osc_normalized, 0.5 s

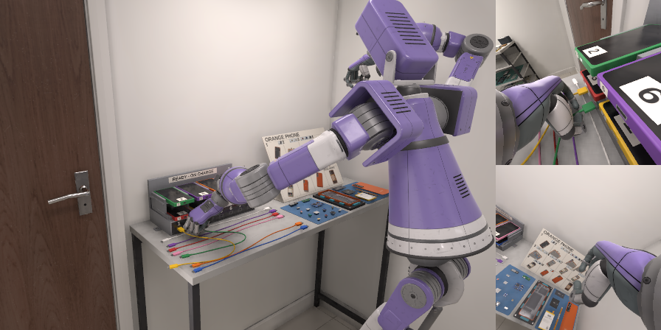R 400 -274 1331, 0 0 -100, 100 0 0, 11, tips 17 28 106, 17 66 108, 6 43 74, -10 40 66. L 532 400 860, 35 -1 -94, 1 -100 2, 3, tips 18 -34 107, 18 -60 108, 6 -43 74, -10 -40 66. Base. Camera -479 1000 1428, 74 -61 -27, -63 -77 1

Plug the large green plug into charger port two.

[0.000, 0.000, 0.000, 0.000, 0.000, 0.000, 0.76, 0.000, 0.000, 0.000, 0.000, 0.000, 0.000, 0.000, 0.000, 0.000, 0.000, 0.000, 0.000, 0.028, 0.005, -0.001, 0.000, 0.000, 0.028, 1.00, -0.002, -0.006, -0.009, 0.003, 0.035, -0.011, 0.000, 0.000, 0.000, 0.000, 0.000, 0.000, 0.000, 0.000, 0.000]
